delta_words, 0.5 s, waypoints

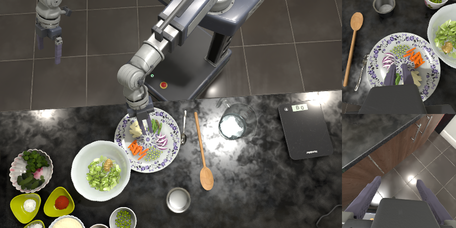R -447 909 460, -33 86 -38, -76 0 65, 80. L -77 911 171, 13 87 -47, -96 -1 -28, 13. Camera 1024, 1 97 24, 100 -1 0

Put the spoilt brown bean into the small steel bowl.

R right 0 L right 39 up 2 away 28 tipnear 1 ccw 8 tipright 1
